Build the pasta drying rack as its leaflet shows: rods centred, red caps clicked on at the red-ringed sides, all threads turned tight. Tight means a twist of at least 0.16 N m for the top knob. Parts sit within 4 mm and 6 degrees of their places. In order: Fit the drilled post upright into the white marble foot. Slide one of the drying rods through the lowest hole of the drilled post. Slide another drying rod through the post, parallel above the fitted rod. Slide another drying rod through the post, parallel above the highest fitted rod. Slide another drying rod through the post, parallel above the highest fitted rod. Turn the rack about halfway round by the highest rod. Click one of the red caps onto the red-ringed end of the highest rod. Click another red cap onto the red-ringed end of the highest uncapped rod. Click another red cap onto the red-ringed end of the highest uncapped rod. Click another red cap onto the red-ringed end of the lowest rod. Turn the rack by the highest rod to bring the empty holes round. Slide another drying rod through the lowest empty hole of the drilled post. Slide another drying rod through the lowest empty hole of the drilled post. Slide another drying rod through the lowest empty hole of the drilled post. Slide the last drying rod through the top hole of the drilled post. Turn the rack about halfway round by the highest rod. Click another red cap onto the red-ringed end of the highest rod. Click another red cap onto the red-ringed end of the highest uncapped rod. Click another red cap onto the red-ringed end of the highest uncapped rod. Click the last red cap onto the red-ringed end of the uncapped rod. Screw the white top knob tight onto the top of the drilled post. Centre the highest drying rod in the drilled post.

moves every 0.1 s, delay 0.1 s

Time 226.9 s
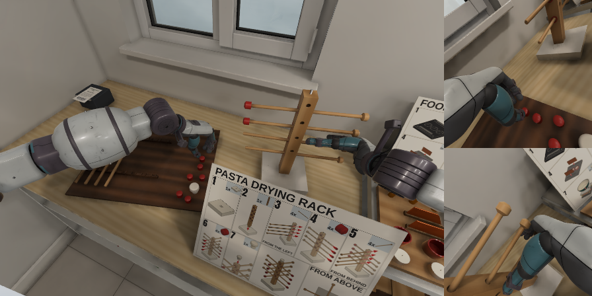C548 R580621368434538565574546549119t521486652i530630653m506630655e659573228 L481655388500600501426501433022t522464653i533421655m509420655e368593306 E517548

hold
hold
hold
hold
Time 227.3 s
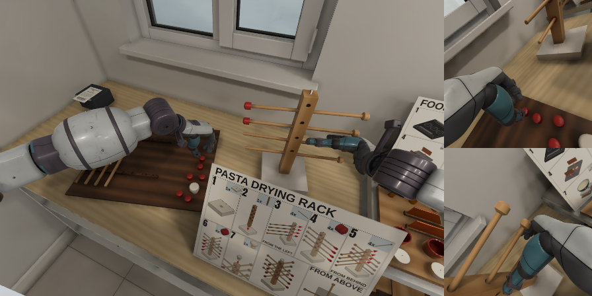C548 R580621368434538565574546549119t521486652i530630653m506630655e659573228 L481655388500600501426501433022t522464653i533421655m509420655e368593306 E517548

hold
hold
hold
hold
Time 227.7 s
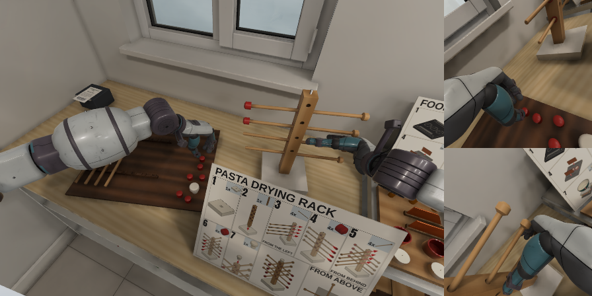C548 R580621368434538565574546549119t521486652i530630653m506630655e659573228 L481655388500600501426501433022t522464653i533421655m509420655e368593306 E517548

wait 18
L498510499500500501500
L496520498
L497524498499500501500
L498519500
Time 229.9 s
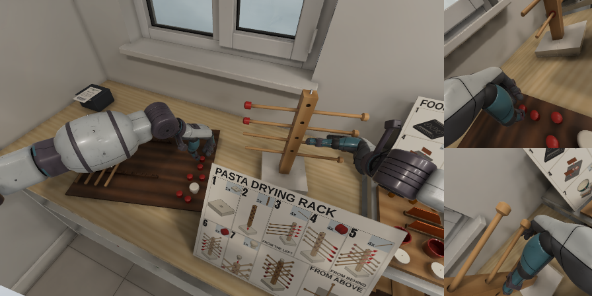C548 R580621368434538565574546549119t521486652i530630653m506630655e659573228 L480660387499600500426500433022t522464653i533421655m509420655e368594305 E517548

L500511500
R500500500 L500505500
hold
Lt500499500i500502500m500503500
Lt500496500i500505500m500506500
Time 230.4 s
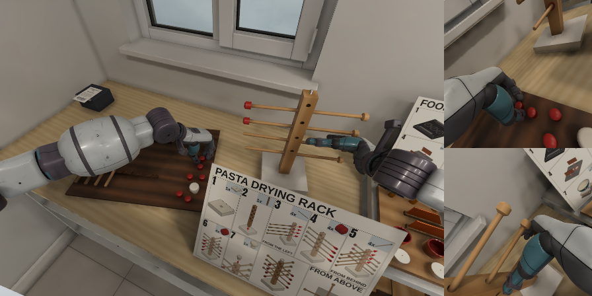C548 R580621368434538565574546549119t521486652i530630653m506630655e659573228 L480664387499600500426499433022t522464653i533421655m509420655e369596305 E517548

Li500506500
Lt500496500i500506499m500506499
Lt500501500i500501499m500506499
Lt500499500i500502500m500501500
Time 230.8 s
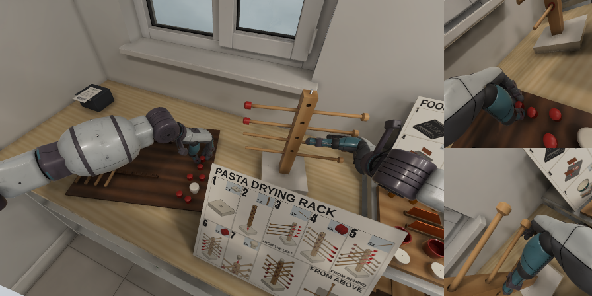C548 R580621368434538565574546549119t521486652i530630653m506630655e659573228 L480664387499600500426499433015t522462653i534426655m509426655e369596305 E517548

Lt500494498i500503499m500501499
Lt501490498i499504499m500501499
Lt500494499i500503499
Lt501494499i499503499
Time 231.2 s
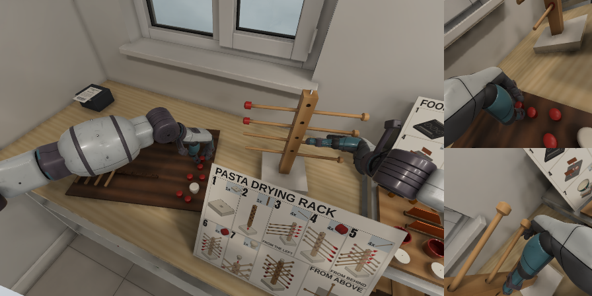C548 R580621368434538565574546549119t521486652i530630653m506630655e659573228 L480664387499600500426499433014t521461653i534427655m509427655e369596305 E517548

Lt501493499i499504499m500503499
Lt501493498
hold
Lt501493498i499505499
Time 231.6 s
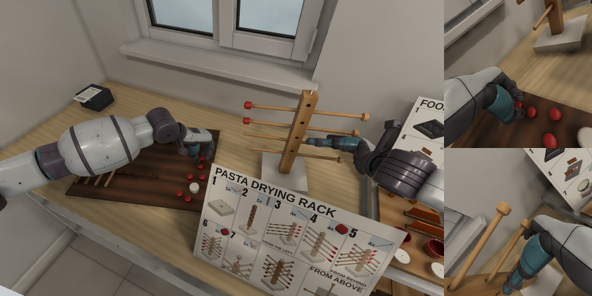C548 R580621368434538565574546549119t521486652i530630653m506630655e659573228 L480664387499600500426499433013t521461653i534426655m509427655e369596305 E517548

Lm499504498
Lt501492498
hold
hold
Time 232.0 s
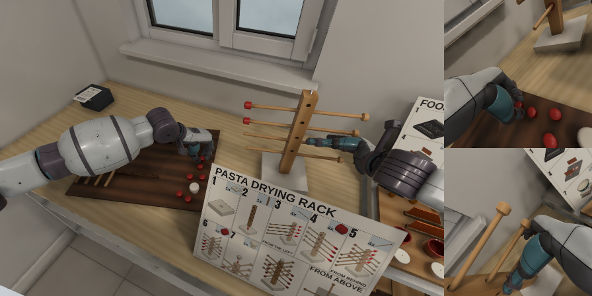C548 R580621368434538565574546549119t521486652i530630653m506630655e659573228 L480664387499600500426499433013t521460653i533427655m509427654e369596305 E517548

L500485500i499505498
L501470500498499498500t501491498
L504458500492493493500i499506498
L506461498485488489500
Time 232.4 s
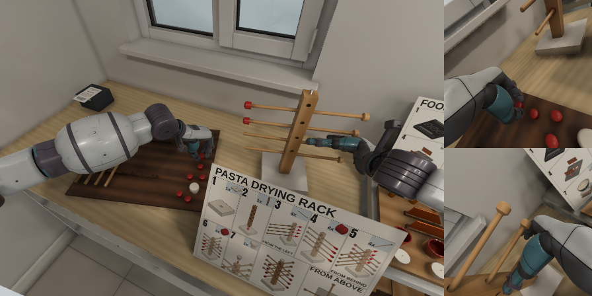C548 R580621368434538565574546549119t521486652i530630653m506630655e659573228 L480658387500600499426500432013t521460653i533427655m509427654e368594305 E517548

L507464499481485486500t501490497e498492504
L508469499480484484500e498494502
L508474499480483484500
L508477498480483484500
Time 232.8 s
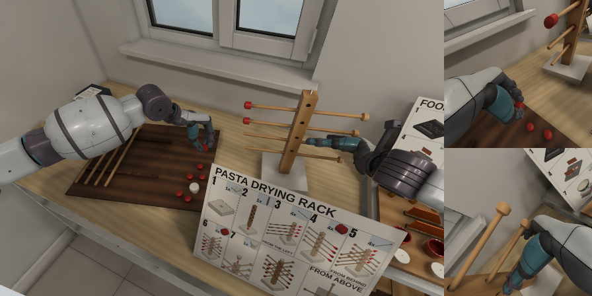C548 R580621368434538565574546549119t521486652i530630653m506630655e659573228 L484644386520596479440494420012t521460653i533427655m509427654e367591307 E517548

L508479497479483484500
L509480497479483484500
L509482498480483484500
L509485497480483484500
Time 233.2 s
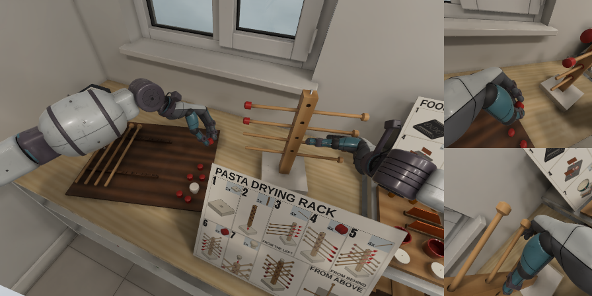C548 R580621368434538565574546549119t521486652i530630653m506630655e659573228 L489634384547579461458481411012t521460653i533427655m509427654e367592305 E517548

L508487496480483483500
L509488496480483483500
L509490495480483484500e494506489
L510492495480483484500e495506488
